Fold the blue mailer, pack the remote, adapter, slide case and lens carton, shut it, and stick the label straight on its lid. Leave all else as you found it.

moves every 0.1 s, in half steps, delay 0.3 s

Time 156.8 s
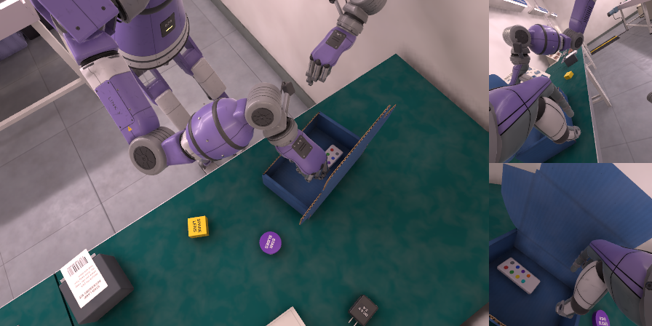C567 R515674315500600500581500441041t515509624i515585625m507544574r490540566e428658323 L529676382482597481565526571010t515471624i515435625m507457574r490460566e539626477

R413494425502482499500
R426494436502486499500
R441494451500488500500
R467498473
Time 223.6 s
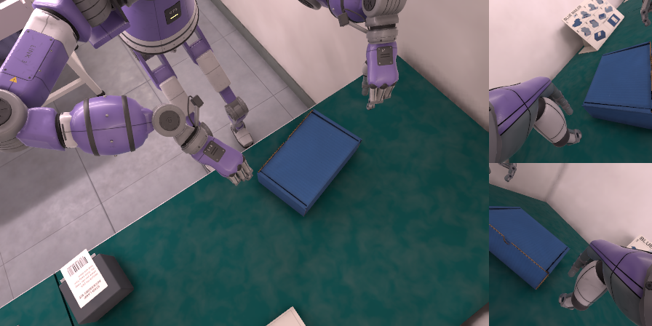C567 R475678316517598489583480448021t515522624i515572625m507543574r490540566e378610320 L558671359501599486497514599019t515476624i515430625m506456574r490460566e532662450

B494518444
B495514455
B497509472
B499503489
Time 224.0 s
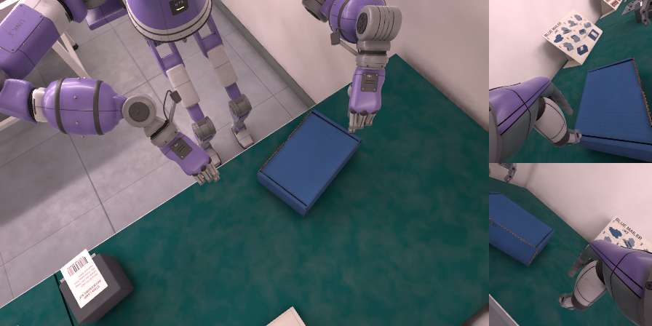C567 R456677317515598486571480433021t515522624i515572625m507543574r490540566e361610339 L545671343498599486516514598019t515476624i515430625m506456574r490460566e538662437

hold
hold
hold
hold
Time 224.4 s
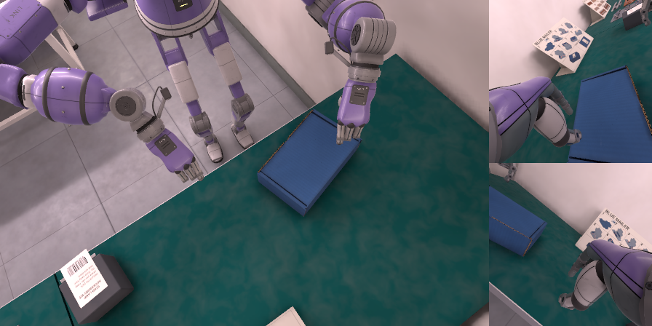C567 R448677318514598485566479427021t515522624i515572625m507543574r490540566e354610350 L540671337497599487523514596019t515476624i515430625m506456574r490460566e539662430

hold
Re491520505
Re489538509
Re488544511
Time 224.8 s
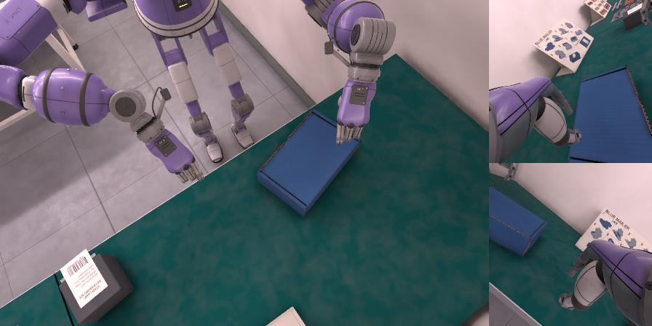C567 R448677318514598485566480428021t515522624i515572625m507543574r490540566e354610349 L540671337497599486523514596019t515476624i515430625m506456574r490460566e539662431

Re488542511
Re491544512
Re493546513
Re493542513
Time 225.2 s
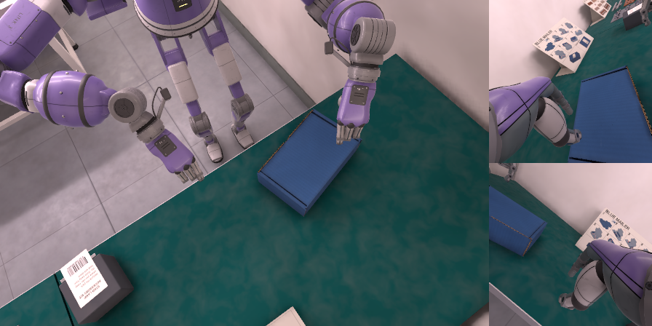C567 R448677318513598485566480428021t515522624i515572625m507543574r490540566e352616351 L540671337497599486523514596019t515476624i515430625m506456574r490460566e539662431

Re496544514
Re499546514
Re500546516
Re503546517
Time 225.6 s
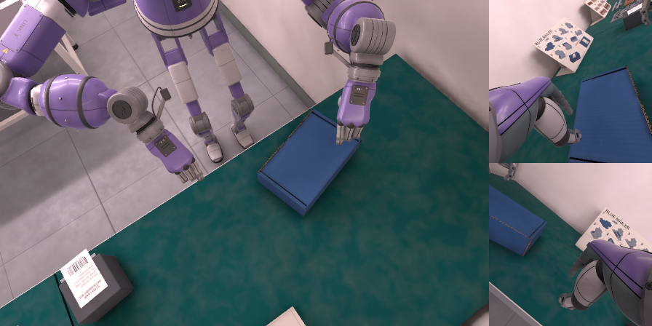C567 R448677318514598485566480428021t515522624i515572625m507543574r490540566e351626353 L540671337497599486523514596019t515476624i515430625m506456574r490460566e539662431

Re505548518
Re508552518
Re512554521
R497500499e511552524
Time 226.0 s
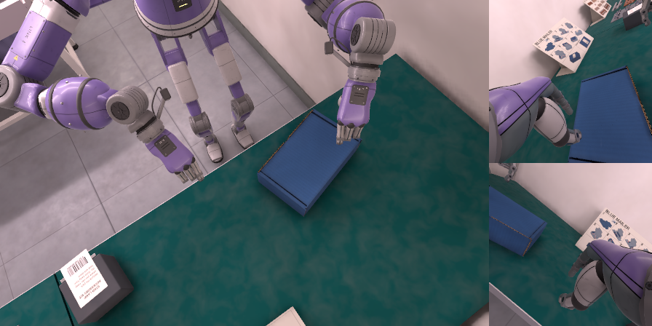C567 R448677318514598485566480428021t515522624i515572625m507543574r490540566e351636357 L540671337497599486523514596019t515476624i515430625m506456574r490460566e539662431

R481502490496500497500e489524525
R460504481493500495500
R435502470489500492500
R420504462487502489500
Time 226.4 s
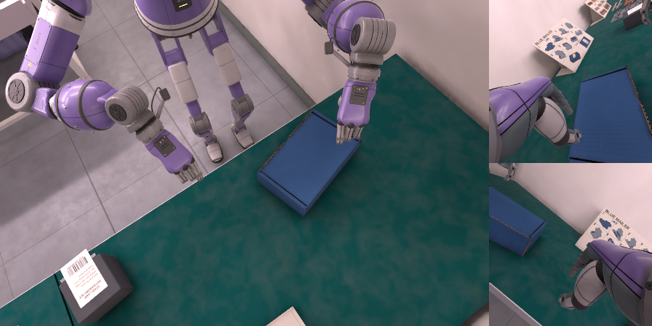C567 R448677318514598485566479428021t515522624i515572625m507543574r490540566e353647361 L540671337497599486523514596019t515476624i515430625m506456574r490460566e539662431

R409504457486502487500
R403504453486500487500
R397506450485500485500
R398506452485502485500
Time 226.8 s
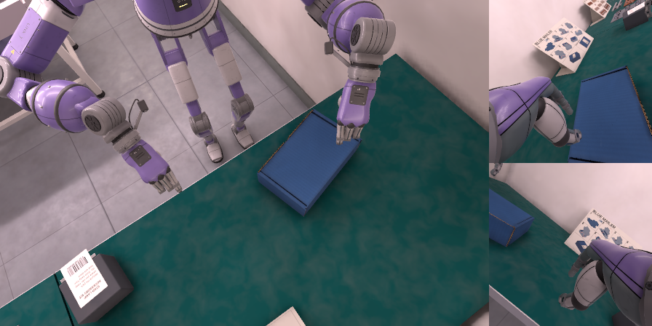C567 R433678310520595477564469429021t515522624i515572625m507543574r490540566e341641369 L540671337497599486523514596019t515476624i515430625m506456574r490460566e539662431

R398506452483502486500
R405504452483500486500
R402506451485500485500
R398508452485500485500
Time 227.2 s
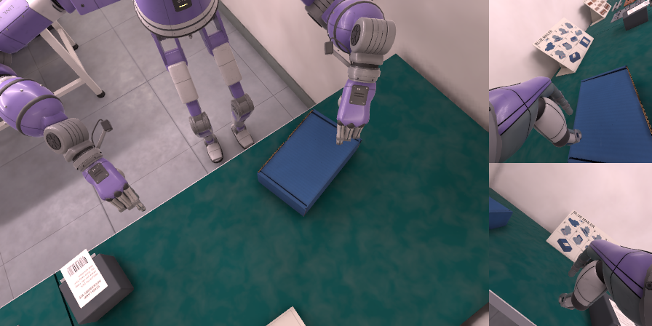C567 R411679299530589466559455433021t515522624i515572625m507543574r490540566e329626377 L540671337497599486523514596019t515476624i515430625m506456574r490460566e539662431

R398508452484502488500e501532513
R399506451484502488500e507540505
R409508457486502487500
R421506461487502489500
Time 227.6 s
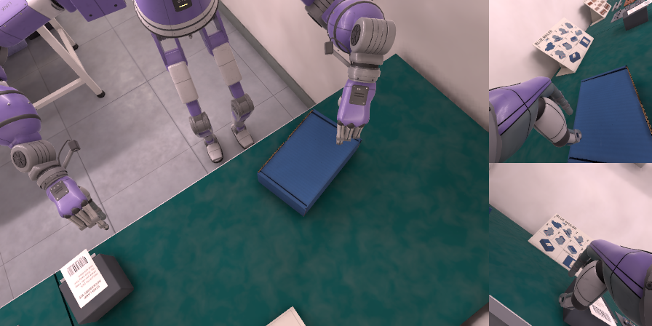C567 R389680287539581456554441440021t515522624i515572625m507543574r490540566e327625382 L540671337497599486523514596019t515476624i515430625m506456574r490460566e539662431

R437506469489502492500
R449504474492500493500
R471502484
hold
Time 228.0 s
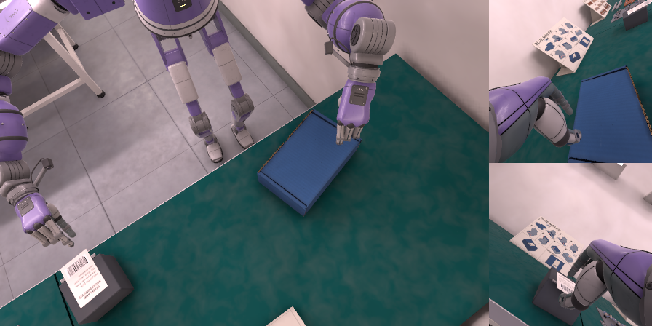C567 R372680279545573448548432445021t515522624i515572625m507543574r490540566e329633382 L540671337497599486523514596019t515476624i515430625m506456574r490460566e539662431

hold
R500500500
hold
R503506496
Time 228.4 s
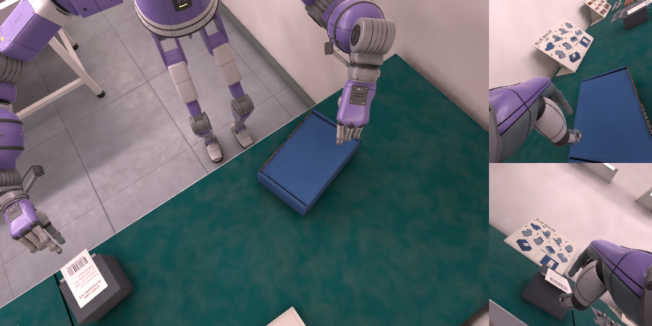C567 R365681275547570446546428448021t515522624i515572625m507543574r490540566e332637379 L540671337497599486523514596019t515476624i515430625m506456574r490460566e539662431

R509520488500502500500
R519528476
R528524468
R531514465
R528506468
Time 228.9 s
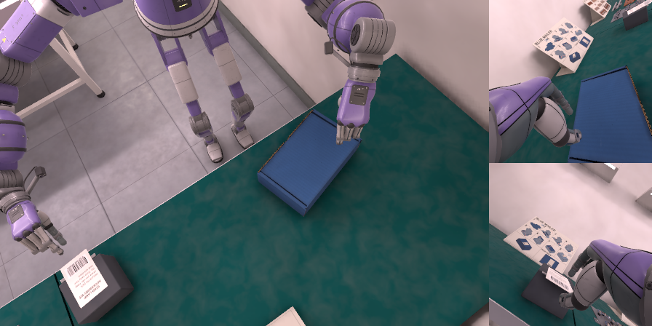C567 R366683274547570446546428447021t515522624i515572625m507543574r490540566e334639378 L540671337497599486523514596019t515476624i515430625m506456574r490460566e539662431

R520502475
R509502488
hold
R500500500
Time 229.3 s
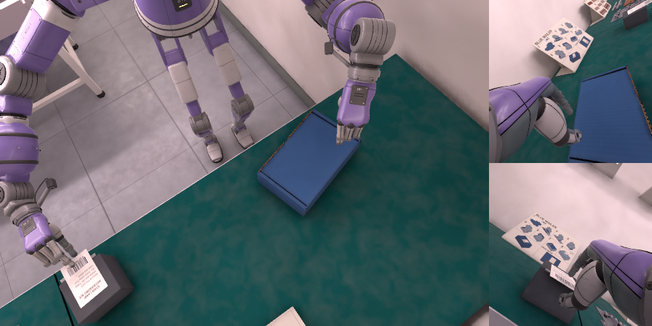C567 R372686267547570446545428447021t515522624i515572625m507543574r490540566e341645371 L540671337497599487523514596019t515476624i515430625m506456574r490460566e539662431

Rt500504500i500496500
Rt500510500i500491500
Rt500511500i500489500
Rt500506500i500494500
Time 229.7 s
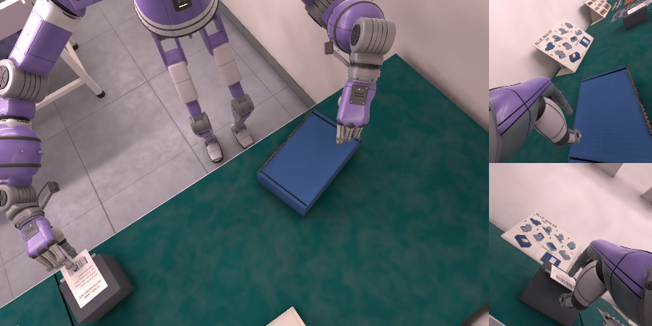C567 R374687265547570445545428447021t515522624i515572625m507543574r490540566e342645370 L540671337497599486523514596019t515476624i515430625m506456574r490460566e539662431

Rt500504499i500496499m500500499r500500499
Rt500502500i500497500m500500501r500501500
Rt500503500i500497500r500501500
Rt500499500i500501500r500500501
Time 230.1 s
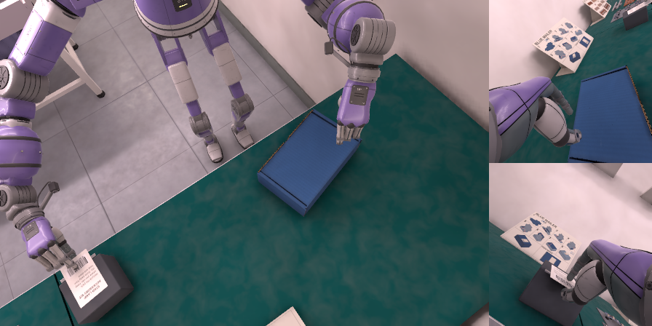C567 R374687265547570445545428447006t515532624i516562625m507543574r490540566e342645370 L540671337497599486523514596019t515476624i515430625m506456574r490460566e539662431

Rt500504499i501496499m500500499r500500499
Rt499500500i500501500m499500500r500499500
Rt500504499i500497499m500500499r500500499
Rt500505499i500495499m500500497r500500497
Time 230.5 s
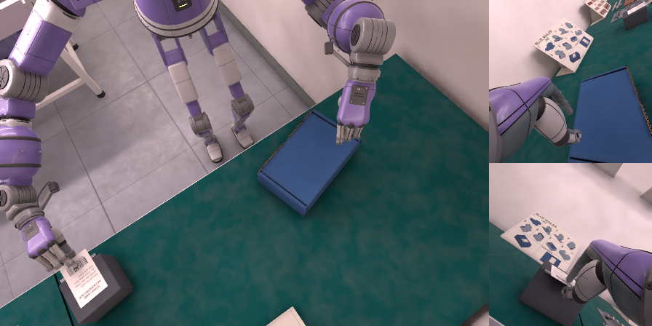C567 R374687265547570445545428447002t515534624i516559625m507543575r490541566e342645370 L540671337497599486523514596019t515476624i515430625m506456574r490460566e539662431

Rt500502501i500499501m500501500r500500501
Rt500501501i500504501m500500501r500500501
Rt500499500i500501500
Rt500503498i500496498m500500499r500500499
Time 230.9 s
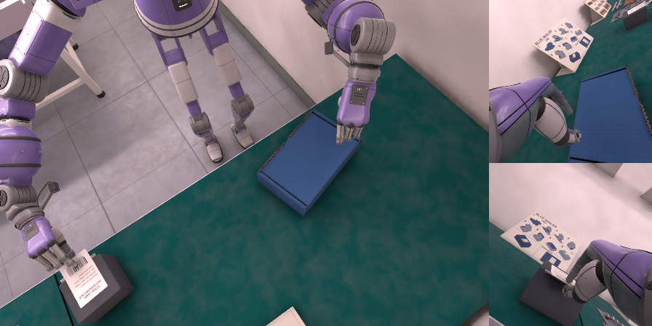C567 R374687265547570445545428447000t515537623i516557624m506543573r490540565e342645370 L540671337497599486523514596019t515476624i515430625m506456574r490460566e539662431

Rt501505498i501493498m500500497r500500497
Rm500500497
Rm500500497r500500497
Rm500500497r500500497
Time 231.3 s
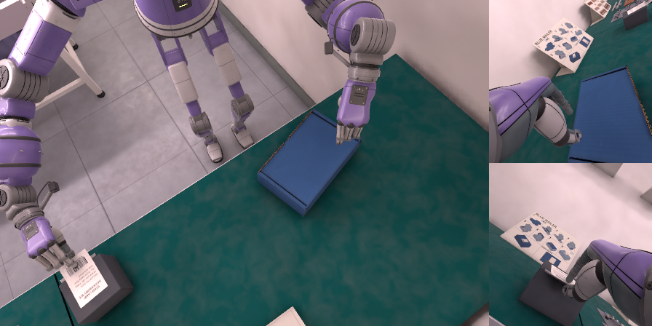C567 R374687265547570445545428447000t515537624i516557625m506544574r490540566e342645370 L540671337497599486523514596019t515476624i515430625m506456574r490460566e539662431

Rt500502499m500500497
R500496500m500500497r500500497
R503480496m500500497
R506464494m500500497r500501498
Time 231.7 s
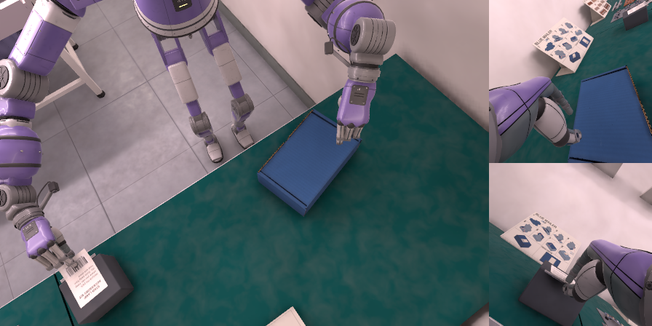C567 R374686265547570445545428447000t516539623i516556625m506544570r490540562e342645370 L540671337497599486523514596019t515476624i515430625m506456574r490460566e539662431

R507454492t500502500
R507452492i500499500m500501498r500501499
R509454491r500501499
R507454492t501503499
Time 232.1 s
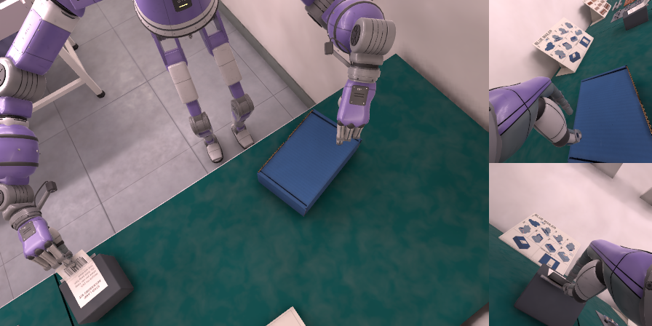C567 R374683264546570445545428447000t515540623i517553624m507544566r490541559e341643370 L540671337497599487523514596019t515476624i515430625m506456574r490460566e539662431

R504452495i500498499
R502452499
R499452503i500497499
R507456508499500498500
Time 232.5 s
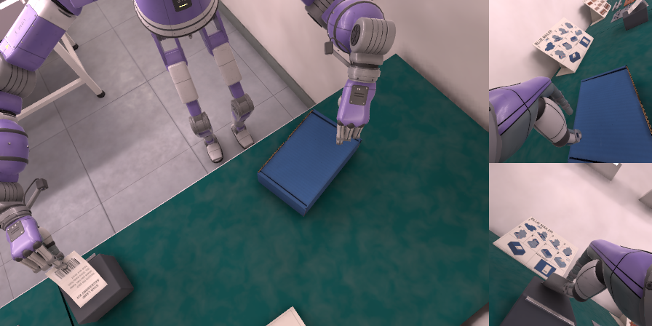C567 R376672262547570446545428447000t515540623i517553624m507545564r490542557e338638370 L540671337497599486523514596019t515476624i515430625m506456574r490460566e539662431

R533470518498498497500
R561480528496496497500
R581480535497494495500
R593478540496492493500
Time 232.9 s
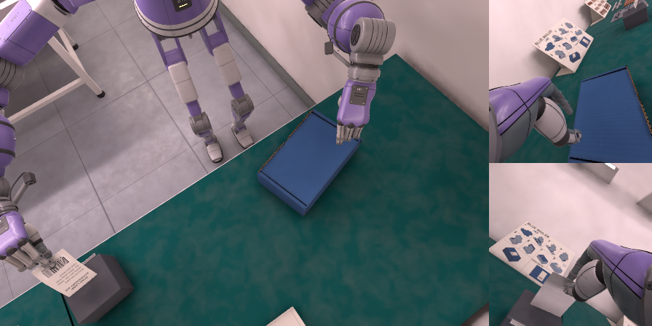C567 R377662263547569445545428447000t516541623i517553624m507545564r490542557e335631371 L540671337497599486523514596019t515476624i515430625m506456574r490460566e539662431

R594478542496492493500
R594478542497492495500
R594478542497492495500
R596478541496492493500
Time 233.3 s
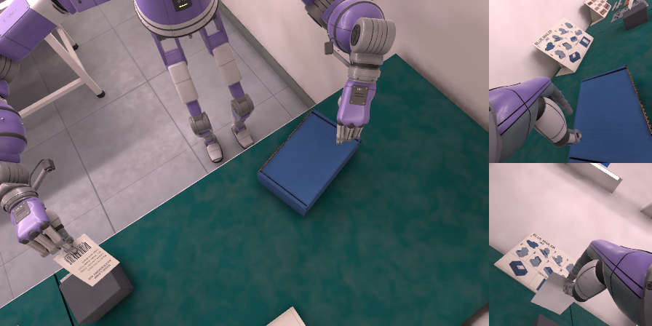C567 R393657270551566446544425451000t516541623i517553624m507545564r490542557e332630375 L540671337497599487523514596019t515476624i515430625m506456574r490460566e539662431

R596480541496492493500
R597482542495492496500
R596490541497492495500
R599496539496490493500
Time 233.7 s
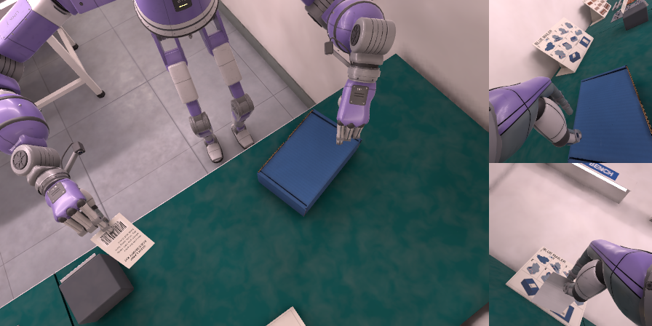C567 R414652280557563447544422455000t516541623i517553624m507545564r490542557e333634375 L540671337497599487523514596019t515476624i515430625m506456574r490460566e539662431

R599498539496490493500
R599498539497492495500
R598500540499492494500
R600500540498490492500
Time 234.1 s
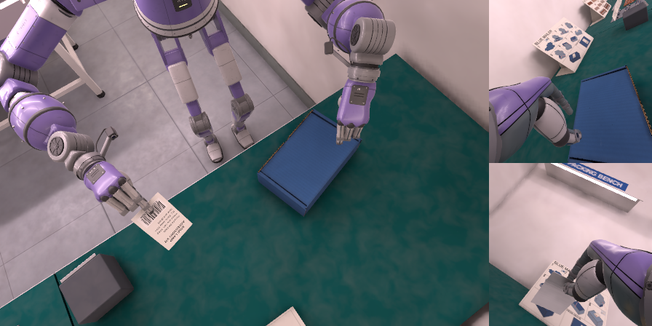C567 R436650289563559449543419460000t516541623i517553624m507545564r490542557e339642371 L540671337497599487523514596019t515476624i515430625m506456574r490460566e539662431

R597498538496492493500
R600502540497494495500e567544481
R597510542497496495500
R593516544496500493500
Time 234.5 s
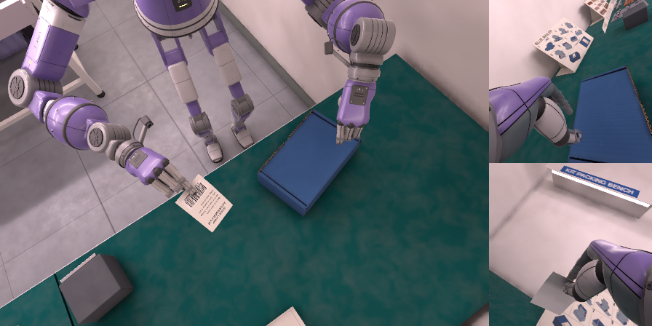C567 R458649298569555452542417464000t516541623i517553624m507545564r490542557e351652367 L540671337497599487523514596019t515476624i515430625m506456574r490460566e539662431

R595526548496506493500
R593532549497510495500
R591534548499512494500
R589534549498512492500
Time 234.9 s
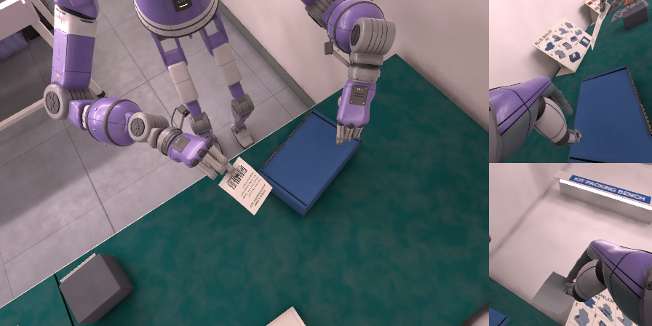C567 R479651307572550453539414467000t516541623i517553624m507545564r490542557e367664366 L540671337497599487523514596019t515476624i515430625m506456574r490460566e539662430

R592534550496512493500e621552598
R586536548497512495500e620534605
R581542547498512497500e611520605
R556548540503510501500e567508570
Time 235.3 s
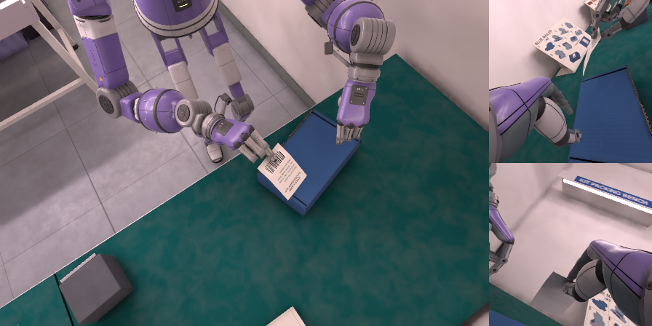C567 R499658318571546446531411466000t516541623i517553624m507545564r490542557e392681380 L540671337497599487523514596019t515476624i515430625m506456574r490460566e539662430

R515554535511504512500
R482552526518500520500
R476542518515500519500
R484528513510500515500
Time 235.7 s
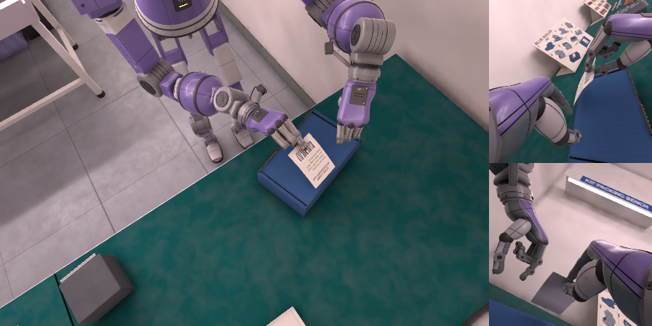C567 R516667328567544440527411463000t516541623i517553624m507545564r490542557e413685400 L540672337497599487523514596019t515476624i515430625m506456574r490460566e539662431

R495512507
hold
hold
R501500497
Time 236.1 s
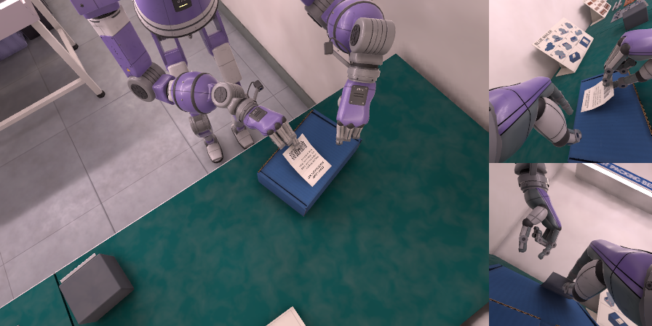C567 R512677332560559445537419454000t516541623i517553624m507545564r490542557e405686396 L540671337497599486523514596019t515476624i515430625m506456574r490460566e539662431

hold
R500500500
Rt501502500
hold
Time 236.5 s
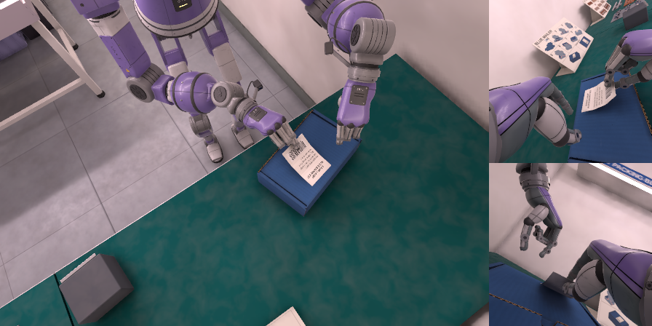C567 R512677333560559446538420454000t516541623i517553624m507545564r490542557e405686395 L540671337497599486523514596019t515476624i515430625m506456574r490460566e539662431

R500498500
Rt501503499
hold
hold
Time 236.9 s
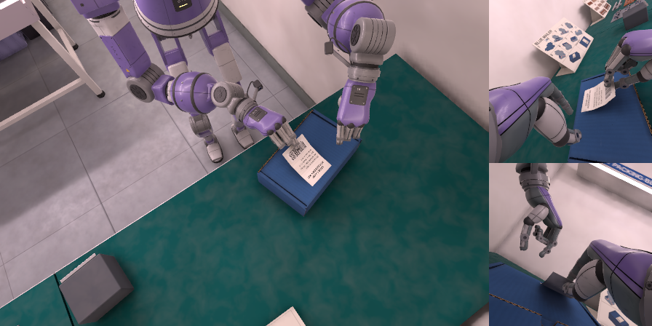C567 R512677332560559446538420454000t516540623i517553624m507545564r490542557e405686395 L540671337497599486523514596019t515476624i515430625m506456574r490460566e539662431

R499500498502498499500
R499500498502494499500
R499500498500492500500
R499500498500494500500
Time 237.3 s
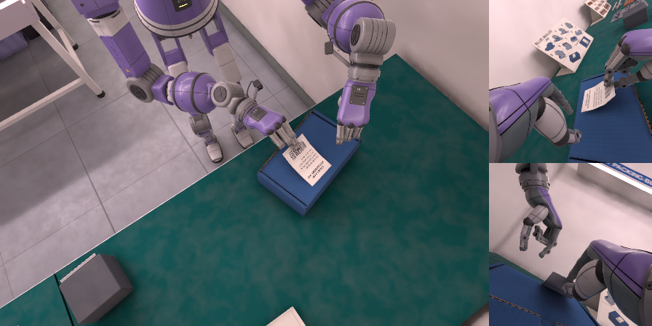C567 R512677332560559446538420454000t516541623i517553624m507545564r490542557e405686395 L540671337497599486523514596019t515476624i515430625m506456574r490460566e539662431

hold
hold
hold
R497512502503500505500 L488504491503506498500
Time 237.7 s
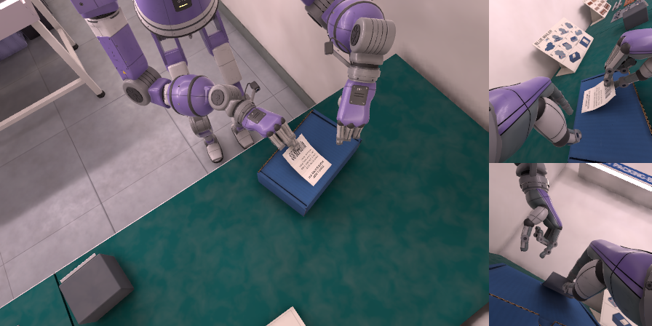C567 R511677332562559449540420455000t516541623i517553624m507545564r490542557e403685392 L540671337497599486523514596019t515476624i515430625m506456574r490460566e539662431

R495522503506500510500 L477508479505512497500
R495526503508500510500 L466510468508518498500
R495522503507500508500t500502499 L459512463511520496500
R498512501t500501500i500499500 L454514462510522494500
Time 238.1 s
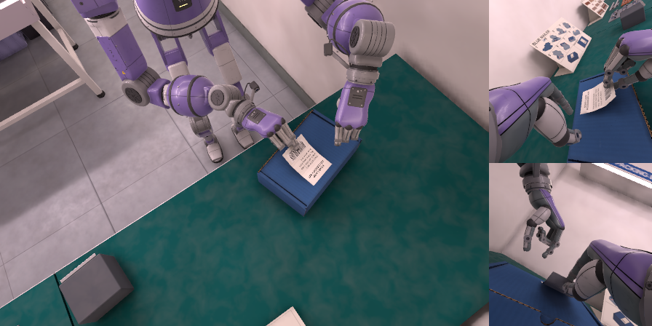C567 R511679333561562450542422454000t516541623i517553624m507545564r490542557e402685391 L538672336497599488526512596019t515476624i515430625m506456574r490460566e539661430

R502500499t500499500i500501500 L450516459510524494500
R503496496t500499500i500502500 L454520466511522496500
R503494496t500501500i500500499 L457522476510518497500
R504496495t500499500i500501500 L464532493505512497500
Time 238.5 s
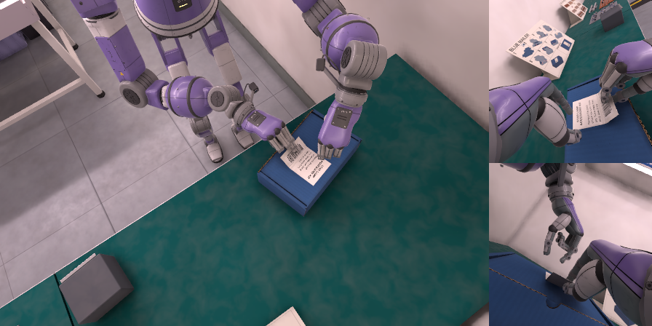C567 R510683333558566452545425452000t516540623i517553624m507545564r490542557e401684390 L530675329499600495539505592019t515476624i515430625m506456574r490460566e536658419

R506496494t500497500i499503500 L474538507
R506498494t500496500 L490536510
Rt500496500 L497528506
L500516500
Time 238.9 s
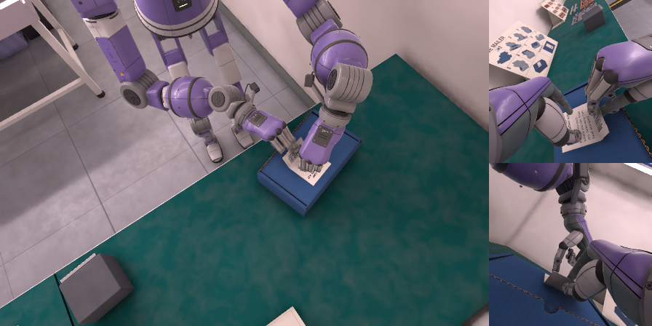C567 R511682332558566452545425452000t516540623i517554624m507545564r490542557e402684389 L520681325502600503551497586019t515476624i515430625m506456574r490460566e532657411

hold
hold
Rt500501499
Li500498501
